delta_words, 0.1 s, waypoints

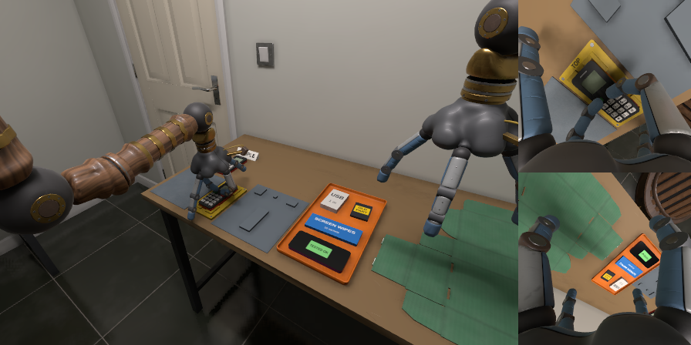R 334 313 397, 0 100 0, -78 0 63, 195, tips 0 -110 179, 109 0 179, 0 109 179, -109 0 179. L -161 529 725, 8 99 9, 81 -1 -58, 16, tips 0 17 163, 135 0 167, 0 -18 163, -134 0 167. Base. Camera 1358, -3 53 85, 100 5 0

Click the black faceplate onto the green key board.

R right 1 tipaway 0t500500500m500500500 L right 0 tipleft 1 open 6t500503500i509500492m500497500r489500491 B500500500
